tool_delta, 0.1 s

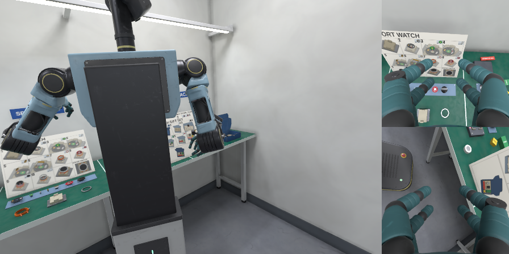R -9 380 993, -56 81 17, -27 -37 89, 43, tips 19 -30 131, 19 29 131, -19 29 131, -19 -29 131. L -725 98 969, -40 72 56, 78 -5 62, 39, tips 19 28 131, 19 -28 131, -19 -27 131, -19 27 131. Base. Camera 506, -2 23 97, 100 8 0

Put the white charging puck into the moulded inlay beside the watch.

R499500500500500500499t500500500i500500500m500500500r500500500 L500501499500500500501t500499500i500500500m500500500r500500501 B483526516
